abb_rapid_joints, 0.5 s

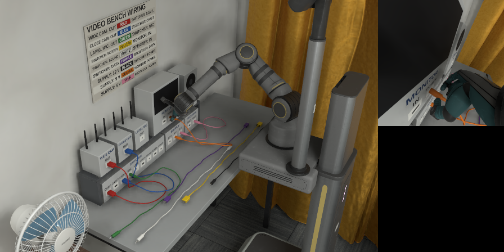R joints 17 51 61 103 87 -86 -7, 528 113 164, 50 5 -86, 9 -100 0, 11, tips 14 23 91, 14 57 92, 5 36 56. Torso joints 590. Base. Camera -453 1535 1174, 46 -72 -52, -84 -54 0
MoveAbsJ [17.0,51.3,61.2,103.4,86.7,-85.6,-6.6], vmax, fine, tool0;
g_MoveTo 11.3;
Set_thumb [13.5,22.8,90.5];
Set_index [14.2,57.1,91.9];
Set_middle [5.4,36.3,56.2];
Set_torso [589.7];
Set_base [0.0,0.0,0.0];

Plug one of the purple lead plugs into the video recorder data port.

MoveAbsJ [23.6,43.1,70.1,111.5,93.3,-88.4,-6.3], vmax, fine, tool0;
g_MoveTo 11.4;
Set_thumb [14.3,22.5,90.8];
Set_index [14.3,56.1,91.9];
Set_middle [5.4,36.9,62.2];
Set_base [-0.2,-0.1,0.0];
